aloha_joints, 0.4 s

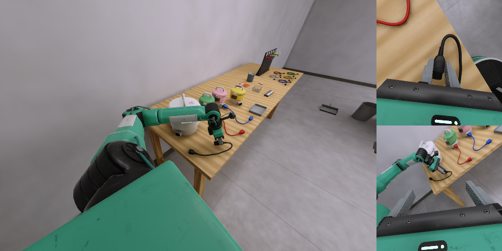R joints 60 29 -29 102 -76 81 -2, 578 -65 1157, -1 90 -43, 90 -18 -40, 110. L joints 39 64 -43 115 -110 78 4, 547 336 856, 27 -20 -94, -60 -80 0, 23. Torso joints 589. Camera 107 68 1388, 47 60 -65, 79 -62 0
[0.677, 1.121, -0.747, 2.013, -1.921, 1.358, 0.068, 0.21, 1.051, 0.511, -0.505, 1.783, -1.331, 1.416, -0.040, 1.00, 0.589]

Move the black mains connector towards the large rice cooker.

[0.672, 1.140, -0.757, 2.001, -1.806, 1.341, -0.271, 0.00, 1.051, 0.511, -0.505, 1.783, -1.331, 1.416, -0.040, 1.00, 0.589]
